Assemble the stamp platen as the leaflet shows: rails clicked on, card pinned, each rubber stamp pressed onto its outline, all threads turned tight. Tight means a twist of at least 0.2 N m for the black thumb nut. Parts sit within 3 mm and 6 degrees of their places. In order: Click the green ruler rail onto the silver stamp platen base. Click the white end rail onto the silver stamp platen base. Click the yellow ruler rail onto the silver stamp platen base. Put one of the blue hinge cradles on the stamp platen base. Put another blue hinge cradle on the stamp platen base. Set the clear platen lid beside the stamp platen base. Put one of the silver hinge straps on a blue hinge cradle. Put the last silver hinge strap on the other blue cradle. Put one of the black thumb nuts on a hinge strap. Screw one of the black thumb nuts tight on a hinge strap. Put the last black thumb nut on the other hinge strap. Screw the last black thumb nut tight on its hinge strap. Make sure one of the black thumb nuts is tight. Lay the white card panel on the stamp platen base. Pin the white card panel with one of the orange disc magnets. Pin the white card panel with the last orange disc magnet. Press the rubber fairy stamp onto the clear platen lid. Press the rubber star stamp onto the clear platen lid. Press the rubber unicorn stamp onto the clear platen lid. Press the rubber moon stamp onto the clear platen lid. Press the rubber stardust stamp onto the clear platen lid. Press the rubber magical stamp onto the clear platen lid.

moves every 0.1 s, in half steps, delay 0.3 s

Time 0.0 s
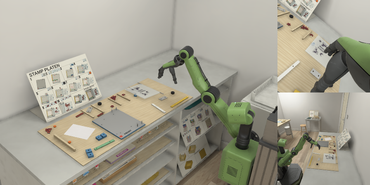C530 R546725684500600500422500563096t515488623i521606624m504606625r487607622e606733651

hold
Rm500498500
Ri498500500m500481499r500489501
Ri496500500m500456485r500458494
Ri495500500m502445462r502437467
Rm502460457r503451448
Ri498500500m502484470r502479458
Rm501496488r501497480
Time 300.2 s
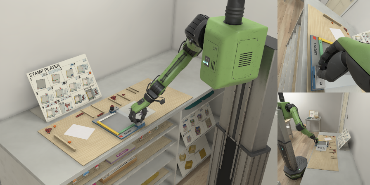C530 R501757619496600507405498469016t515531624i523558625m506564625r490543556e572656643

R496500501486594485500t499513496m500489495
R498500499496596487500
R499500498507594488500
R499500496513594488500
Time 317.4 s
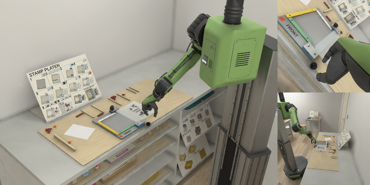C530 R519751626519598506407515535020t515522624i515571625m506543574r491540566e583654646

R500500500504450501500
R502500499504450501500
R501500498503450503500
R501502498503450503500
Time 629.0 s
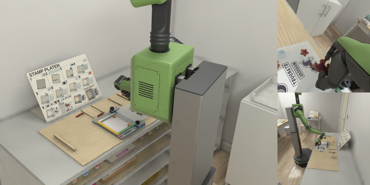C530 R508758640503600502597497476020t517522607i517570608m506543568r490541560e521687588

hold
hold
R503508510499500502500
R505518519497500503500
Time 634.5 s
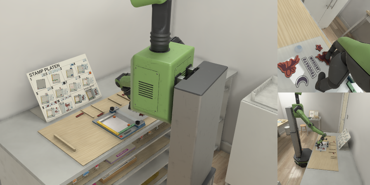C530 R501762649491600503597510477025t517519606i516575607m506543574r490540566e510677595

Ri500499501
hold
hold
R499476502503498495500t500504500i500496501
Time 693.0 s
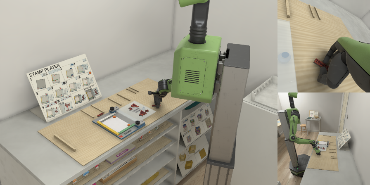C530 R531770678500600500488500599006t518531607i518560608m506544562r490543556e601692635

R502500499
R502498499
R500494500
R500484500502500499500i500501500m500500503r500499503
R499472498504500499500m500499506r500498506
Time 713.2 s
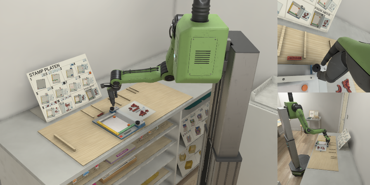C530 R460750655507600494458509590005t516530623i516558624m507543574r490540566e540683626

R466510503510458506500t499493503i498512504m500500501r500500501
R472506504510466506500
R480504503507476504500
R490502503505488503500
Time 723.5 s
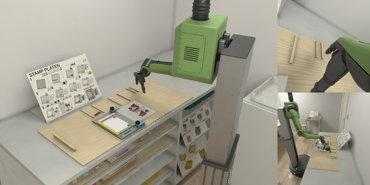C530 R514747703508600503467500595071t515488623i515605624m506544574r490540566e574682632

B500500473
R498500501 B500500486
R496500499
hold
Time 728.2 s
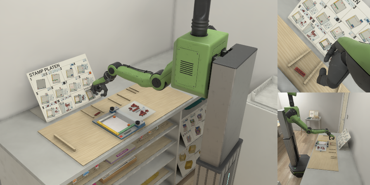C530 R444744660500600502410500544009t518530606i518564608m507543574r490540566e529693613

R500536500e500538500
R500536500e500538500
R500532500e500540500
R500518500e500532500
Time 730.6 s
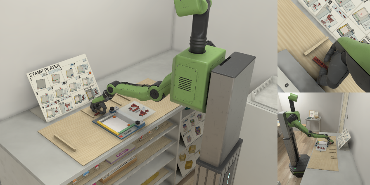C530 R442770656501600499410501543009t518530606i518564608m507543574r490540566e527706612

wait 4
R502502499
hold
hold
Rt500505500i500495500
hold
hold
Ri501495500
Rt500501500
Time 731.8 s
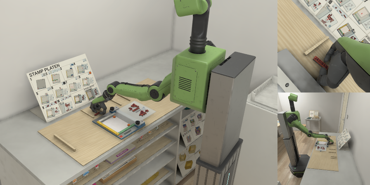C530 R443770656500600499410501544004t518533606i518561608m507543574r490540566e527706612

Rt500501500i501495500
Rt500499499i500499499
Rt500501498i500498498m500500498r500500498
Rt501504497i501496497m500500497r500500497
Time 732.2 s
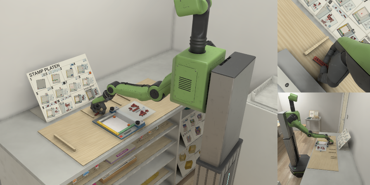C530 R443770656500600499410501544001t518535606i519558608m507543574r490540566e527706612

Rt501504498m500500497r500500497
Rt501504499i501496499m500500497r500500497
Rt500504499m500500497r500500497
Ri500495499m500500497r500500497
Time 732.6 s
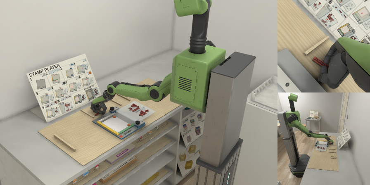C530 R443771656501600499410501544000t518535605i519558607m507543571r490540563e527706612

Rm500500497r500500497
R500502500t500505498m500500497r500501497
R500500500
R501490502m500500497r500501498e500488500
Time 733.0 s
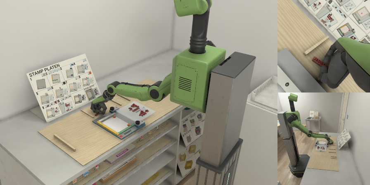C530 R443770656500600499410501544000t518535606i519557607m507544568r490541560e527706612

R501474502e500472500
R498458501e500460500
R499448498t501505498i501494497m500501499r500501499e501460498
R500446500e503462497
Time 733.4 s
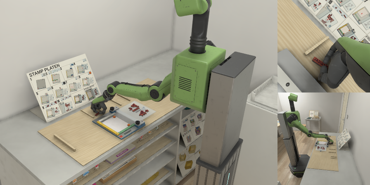C530 R443769656501600499410501544000t517535606i518557608m507544565r490542557e527703612

R500454500e502462499
R500464500e500460500
R500464500e500458500
R500458500e500458500
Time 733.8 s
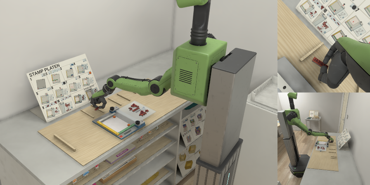C530 R443758656500600499410501543001t518535606i518557608m507544563r490543556e527695612

R500458500e500458500
R500458500e500458500
R500460500e500458500
R500458500e500458500
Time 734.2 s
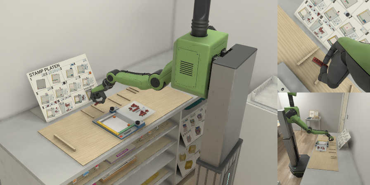C530 R443749656500600499410501543001t518535606i518557608m507545563r490543556e527686612

R500460500e500458500
R500468500e499456502
R500482500e499466502
hold
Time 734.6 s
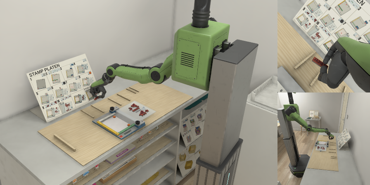C530 R443739656500600499410501543001t518535606i518557608m507545563r490543556e527677612

hold
hold
hold
hold
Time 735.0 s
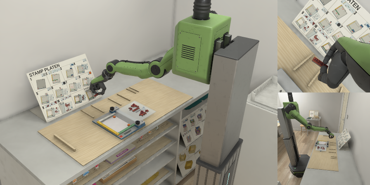C530 R443737656501600499410501544001t518535606i518557608m507545563r490543556e527672612

R520508511500506500500
R540518524498512499500
R561526533497518497500
R575528537497522497500
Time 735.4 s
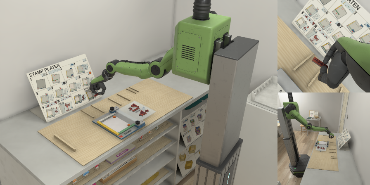C530 R444738657500600499411501545001t518535606i518557608m507545563r490543556e528673612

R588532540497526497500
R595530542497526497500
R599528541499526496500
R602524538499526496500
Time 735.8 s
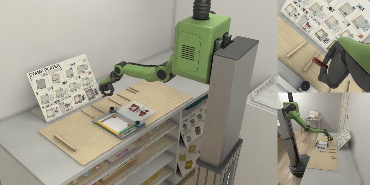C530 R460744664502600496419504559001t518535606i518557608m507545563r490543556e539680613

R603524534499526496500
R605522533501526496500
R606520531501524498500
R605520527501524498500
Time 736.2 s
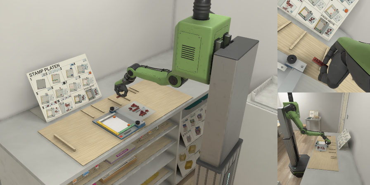C530 R482750672504600494432507573001t518535606i518557608m507545563r490543556e555687614

R606518524503522497500
R606514524503522497500
R608512524503520497500
R608510522505520496500
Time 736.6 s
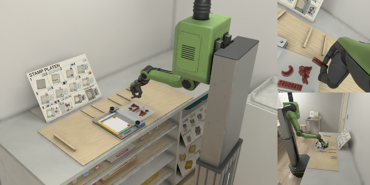C530 R505754678505600495447506584001t518535606i518557608m507545563r490543556e573690615

R609506519506520498500
R609502518506520498500
R610500515506518498500
R611500513506516500500
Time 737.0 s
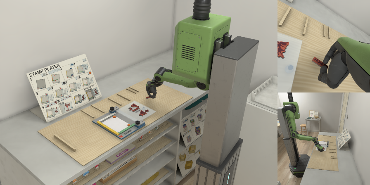C530 R528756682506600498460504592001t518535606i518557608m507545563r490543556e591689615

R610504507506514500500
R609506505505512503500
R606506500504512505500
R599508497501510504500
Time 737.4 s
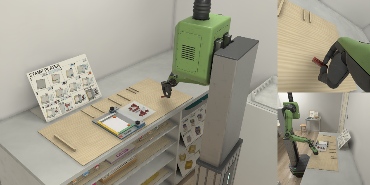C530 R552756685506600502472500596001t518535606i518557608m507545563r490543556e611683616

R582506496499506504500
R561502496499504504500
R532500497
hold
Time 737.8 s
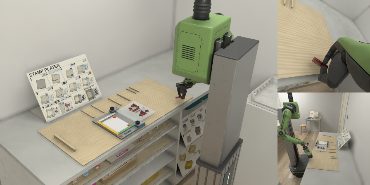C530 R573758684502600503479498598001t518535606i518557608m507545563r490543556e627673618

hold
hold
hold
hold
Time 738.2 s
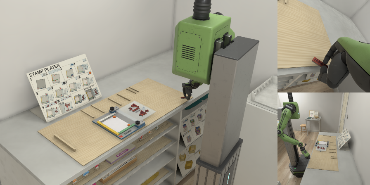C530 R577758684501600502480498598001t518535606i518557608m507545563r490543556e630671618

B500500509
B500500526
R498500499 B500500544
R496500499 B500500556
R496500499 B500500563
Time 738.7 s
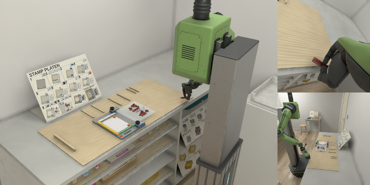C530 R575758684501600502478498598001t518535606i518557608m507545563r490543556e627671620

B500500564
B500500558
B500500546
B500500531
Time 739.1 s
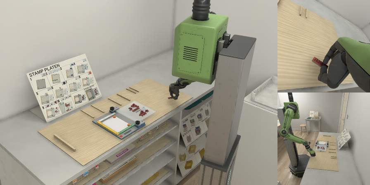C530 R550758683500600502462498592001t518535606i518557608m507545563r490543556e612671629

B500500513
R504500501
hold
hold
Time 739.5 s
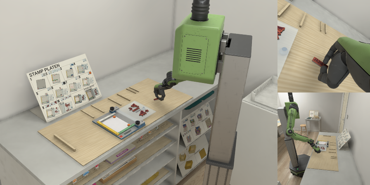C530 R532758680500600503451498587001t518535606i518557608m507545563r490543556e603671633

hold
hold
R500514500
R500528500498500501500
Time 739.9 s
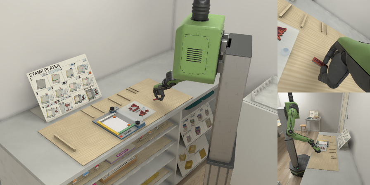C530 R533758680500600503451498587001t518535606i518557608m507545563r490543556e603671633

R499534498
R498534499498500501500
R500534500
R498532501
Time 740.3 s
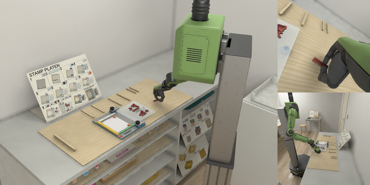C530 R534762680500600502451499587001t518535606i518557608m507545563r490543556e601674631

R500522500500500500500
R500512500
R500504500500500500500
R500500500
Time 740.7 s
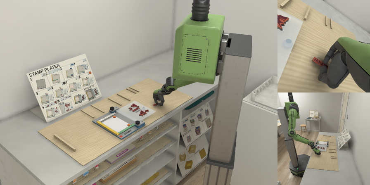C530 R533769680500600500451500587001t518535606i518557608m507545563r490543556e597678628

hold
hold
hold
hold
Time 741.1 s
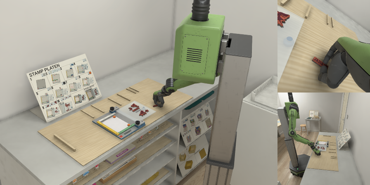C530 R533770680500600500451500587001t518535606i518557608m507545563r490543556e597678628

R498498501
hold
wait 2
Rt501502499i501497498
Rt500500499i500499500
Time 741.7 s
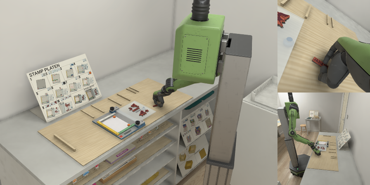C530 R533770680500600500451500587001t518535606i518557608m507545563r490543556e597678628

Rt500498500i500502500
Rt500497501i500503500
Rt500496501i500504500
Rt500496500i499506500m500499503r500499502
Rt500498500m500500506r500499505
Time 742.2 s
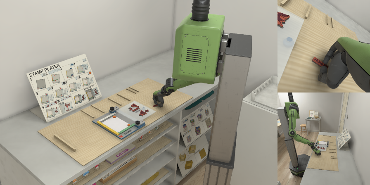C530 R533770680500600500451500587003t518533606i518558608m507545563r490543556e597678628

Rm500499507r500497506
Rm500500506r500498506
Rm500500505r500499505
R500498500
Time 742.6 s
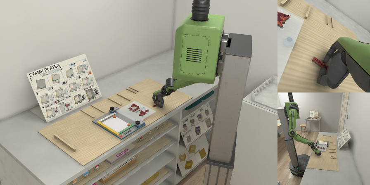C530 R533770680500600500451500587009t518529606i518564608m507544567r490542559e597678628

R500492500
R500484500
R499474498501500498500
R501468498
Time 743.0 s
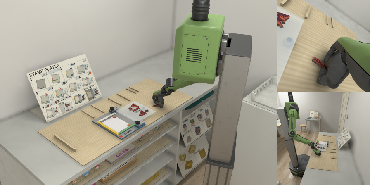C530 R533769680500600500451500587010t518529607i518565608m507544573r490540565e597678628

R499466498502500499500
R500474500502500499500
R499488498
hold
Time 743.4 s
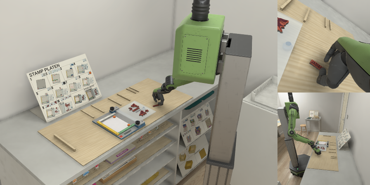C530 R533764680501600502451499587010t518529607i518565608m507544574r490540565e601674631

hold
R500476500502502499500t499496500i499504500
R501454502502506499500t498488501i498512500
R503458503500518500500t498487502i499513500
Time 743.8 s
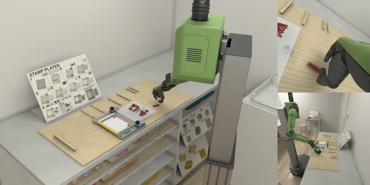C530 R533761680501600502451499587010t518529607i518565608m507544574r490540565e601673631

R506476507496532501500t498491500i499509499
R507486510497542503500
R507490510497546503500t500499499
R508492508497548503500
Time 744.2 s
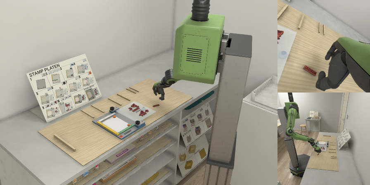C530 R534754680502600502460499592028t516517608i516577608m507544574r490540565e604669635

R508494508499548502500
R508498506499546502500
R509500504499546502500
R511500501501546502500
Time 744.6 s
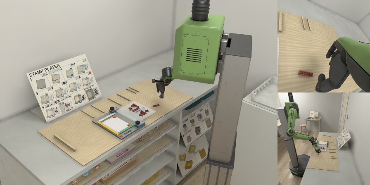C530 R535752682499600500494500600030t515516607i516579607m507544574r490540565e600671635

R508502500501548504500
R507504496501548502500
R508504492501546502500
R507504490501546502500
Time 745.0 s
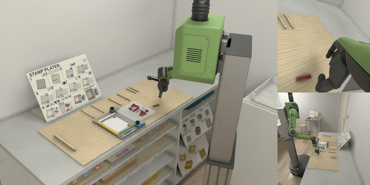C530 R538752683496600501533501594030t515516607i516579607m507544574r490540565e595675633

R507506490502548499500
R506510486501548498500
R506512484501546498500
R503512481501544498500
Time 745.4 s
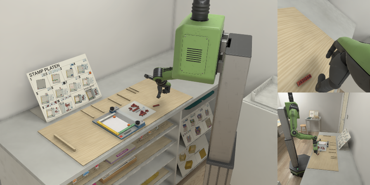C530 R539753681495600503560501580030t515516607i516579607m507544574r490540565e588680631

R500512479501542496500
R499510480501534496500
R500506484501526498500
R500502492501514498500
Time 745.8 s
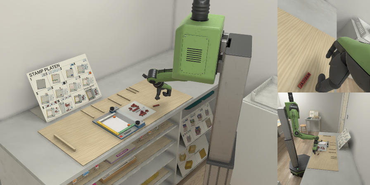C530 R540756677499600505586498551030t515516607i516579607m507544574r490540565e580683628

hold
hold
R499500498
B500500501
